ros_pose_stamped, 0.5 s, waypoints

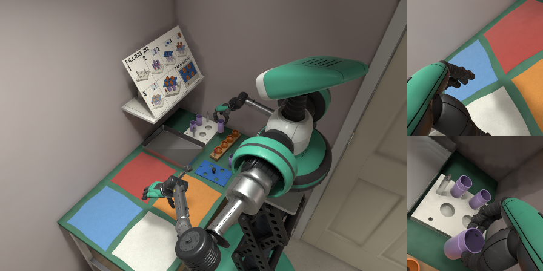R 429 -348 142, -1 1 -100, 100 -8 -1, 31, tips 15 23 124, 24 69 125, 7 68 125, -10 42 56, -22 42 51. L 378 277 204, 0 0 -100, -100 0 0, 96, tips 15 12 123, 21 -106 124, 4 -106 125, -13 -107 122, -28 -104 102. Base. Camera -124 797 1273, 36 -62 -70, -86 -51 1
right_pose: {position: {x: 0.4290, y: -0.3476, z: 0.1420}, orientation: {x: -0.735, y: -0.678, z: 0.000, w: 0.007}}
right_gripper: {position: 0.0305}
right_thumb: {thumb_x: 0.0150, thumb_y: 0.0230, thumb_z: 0.1242}
right_index: {index_x: 0.0236, index_y: 0.0689, index_z: 0.1254}
right_middle: {middle_x: 0.0067, middle_y: 0.0682, middle_z: 0.1253}
right_ring: {ring_x: -0.0101, ring_y: 0.0422, ring_z: 0.0559}
right_little: {little_x: -0.0221, little_y: 0.0423, little_z: 0.0509}
left_pose: {position: {x: 0.3783, y: 0.2768, z: 0.2038}, orientation: {x: 0.707, y: -0.707, z: 0.000, w: 0.003}}
left_gripper: {position: 0.0960}
left_thumb: {thumb_x: 0.0150, thumb_y: 0.0120, thumb_z: 0.1231}
left_index: {index_x: 0.0211, index_y: -0.1056, index_z: 0.1242}
left_middle: {middle_x: 0.0040, middle_y: -0.1062, middle_z: 0.1253}
left_ring: {ring_x: -0.0126, ring_y: -0.1069, ring_z: 0.1215}
left_little: {little_x: -0.0281, little_y: -0.1044, little_z: 0.1022}
base: {forward: 0.0000, left: 0.0000, turn_left: 0.000}

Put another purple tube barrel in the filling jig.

right_pose: {position: {x: 0.5074, y: -0.3772, z: 0.1331}, orientation: {x: -0.735, y: -0.678, z: -0.001, w: 0.005}}
right_gripper: {position: 0.0161}
right_thumb: {thumb_x: 0.0160, thumb_y: 0.0370, thumb_z: 0.1212}
right_index: {index_x: 0.0226, index_y: 0.0624, index_z: 0.1237}
right_middle: {middle_x: 0.0065, middle_y: 0.0613, middle_z: 0.1232}
right_ring: {ring_x: -0.0105, ring_y: 0.0418, ring_z: 0.0565}
right_little: {little_x: -0.0214, little_y: 0.0415, little_z: 0.0515}
base: {forward: 0.0002, left: -0.0002, turn_left: 0.000}
